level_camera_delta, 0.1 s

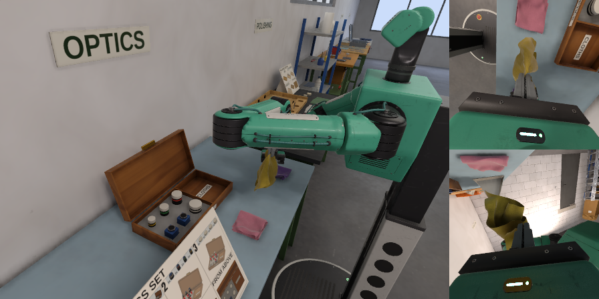R 267 651 1034, -6 3 -100, 100 1 -6, 2. L 231 554 995, 1 100 0, -89 1 46, 2. Base. Camera 829, 3 48 88, 100 -6 0

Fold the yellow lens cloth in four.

R507487520508509499498 L501500500500500501531 B500500500
